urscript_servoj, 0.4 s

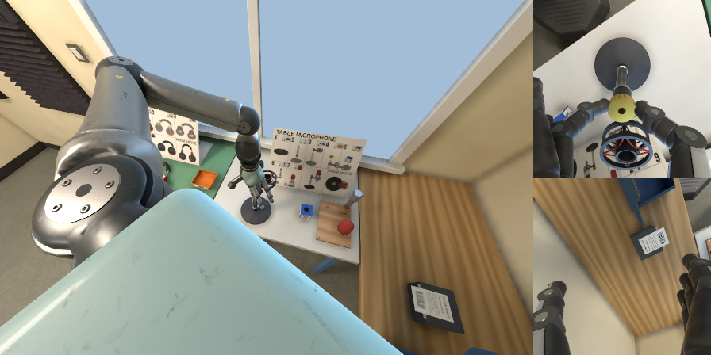R joints -3 130 -6 105 -69 36 21, 408 -535 474, 0 0 -100, 0 100 0, 126, tips 0 -75 145, 23 74 147, 0 74 147, -23 74 147. L joints 93 68 -115 128 -72 -12 46, 367 318 209, -1 0 -100, 20 98 0, 25, tips 0 22 144, 23 -90 139, 0 -21 146, -23 -87 140. Torso joints 882. Base. Head 38 55. Camera 111 44 818, 45 36 -82, 62 -78 0
servoj([-0.0569, 2.2627, -0.1014, 1.8257, -1.2029, 0.6217, 0.3585]) # right
rq_move(0) # right
set_thumb([0.000, -0.075, 0.145]) # right
set_index([0.023, 0.074, 0.147]) # right
set_middle([0.000, 0.074, 0.147]) # right
set_ring([-0.023, 0.074, 0.147]) # right
servoj([1.6192, 1.1842, -1.9992, 2.2298, -1.2507, -0.2104, 0.8016]) # left
rq_move(204) # left
set_thumb([0.000, 0.022, 0.144]) # left
set_index([0.023, -0.090, 0.139]) # left
set_middle([0.000, -0.021, 0.146]) # left
set_ring([-0.023, -0.087, 0.140]) # left
set_torso([0.882])
set_base([0.000, 0.000, 0.0000])
set_head([0.6682, 0.9590])

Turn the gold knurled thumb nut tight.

servoj([-0.0568, 2.2611, -0.1027, 1.8259, -1.2023, 0.6205, 0.3581]) # right
servoj([1.6444, 1.1758, -2.0300, 2.2288, -1.2397, -0.2059, -0.0850]) # left
rq_move(234) # left
set_thumb([0.000, 0.006, 0.139]) # left
set_index([0.023, -0.087, 0.141]) # left
set_middle([0.000, 0.005, 0.135]) # left
set_ring([-0.023, -0.080, 0.144]) # left
set_base([0.000, 0.000, -0.0004])
set_head([0.6657, 0.9587])
